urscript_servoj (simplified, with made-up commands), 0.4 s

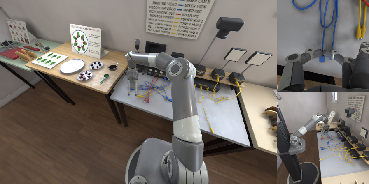R joints -11 56 46 72 -61 83 -161, 588 394 26, -5 -1 -100, -97 -26 5, 0, tips 0 -13 158, 30 119 162, 0 9 160, -30 119 161. Torso joints 658. Base. Head 16 52. Camera 12 178 700, 59 17 -79, 28 -96 0
servoj([-0.1870, 0.9694, 0.8040, 1.2596, -1.0726, 1.4550, -2.8172])
rq_move(255)
set_thumb([0.000, -0.013, 0.158])
set_index([0.030, 0.119, 0.162])
set_middle([0.000, 0.009, 0.160])
set_ring([-0.030, 0.119, 0.161])
set_torso([0.658])
set_base([0.000, 0.000, 0.0000])
set_head([0.2807, 0.9059])

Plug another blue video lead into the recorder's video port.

servoj([-0.1858, 0.9583, 0.8105, 1.2510, -1.0749, 1.4794, -2.8312])
set_thumb([0.000, -0.010, 0.156])
set_middle([0.000, 0.004, 0.157])
set_ring([-0.030, 0.115, 0.164])
set_head([0.2823, 0.9059])
